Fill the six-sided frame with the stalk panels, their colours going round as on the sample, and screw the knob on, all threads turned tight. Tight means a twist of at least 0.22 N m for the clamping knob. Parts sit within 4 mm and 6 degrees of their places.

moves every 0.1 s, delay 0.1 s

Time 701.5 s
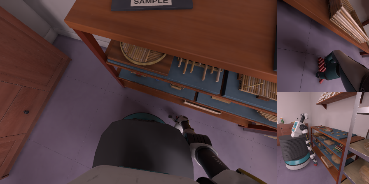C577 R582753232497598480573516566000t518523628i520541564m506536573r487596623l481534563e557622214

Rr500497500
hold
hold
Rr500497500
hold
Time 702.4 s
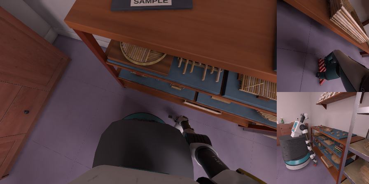C577 R582753232497598480573516566000t518523628i520541564m506536573r487592623l481534563e556622214

hold
hold
Rr501508499
hold
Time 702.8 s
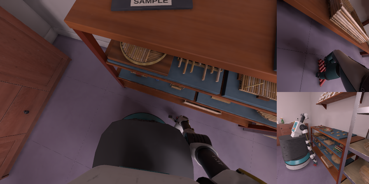C577 R582753232497598480573516566000t518523628i520541564m506536573r487589623l481534563e556622214

Rr500508499
Rr500508499
Rr499508499
Rr500508498
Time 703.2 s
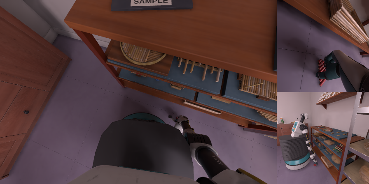C577 R582753232497598480573516566000t518523628i520541564m506536573r487600622l481534563e557622214

Rr499508498
Rr500508498
Rr499507498
Rr500506498
